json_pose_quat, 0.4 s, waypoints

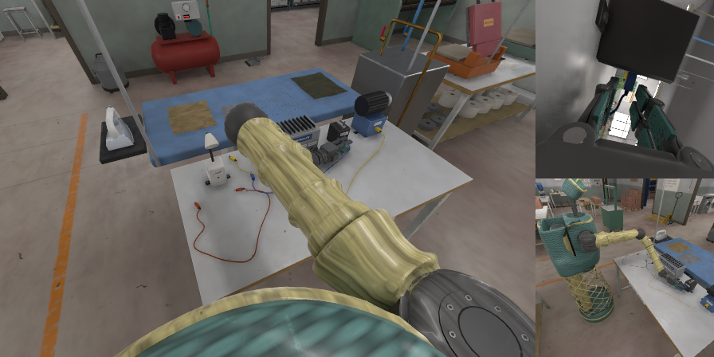R 741 -745 49, 15 -99 -3, 1 -3 100, 30. Base. Head -26 47. Camera 122 -36 739, 61 -30 -73, -44 -90 0
{"arm": {"position": [0.741, -0.745, 0.049], "rotation": [0.696, 0.714, 0.056, 0.053], "gripper": 0.030}, "base": [0.000, 0.000, 0.000], "head": [-0.451, 0.819]}

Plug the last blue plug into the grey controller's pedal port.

{"arm": {"position": [0.715, -0.716, 0.067], "rotation": [0.643, 0.762, 0.051, 0.059]}}
